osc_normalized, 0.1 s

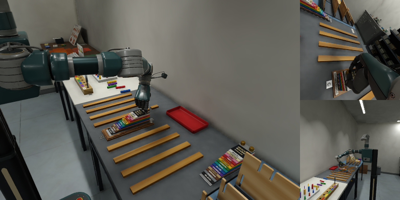R 543 -95 86, 0 -1 -100, -62 -78 1, 4, tips 17 33 107, 19 59 109, 7 44 64, -10 41 57, -22 41 52. Base. Camera 119 -808 598, 47 74 -47, 85 -53 0

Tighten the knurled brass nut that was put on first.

[0.005, 0.007, -0.001, 0.000, -0.002, -0.165, 1.00, 0.000, 0.000, 0.000, 0.000, 0.000, 0.000, 0.000, 0.000, 0.000, 0.000, 0.000, 0.000, 0.000, 0.000, 0.000, 0.000, 0.000, 0.000]
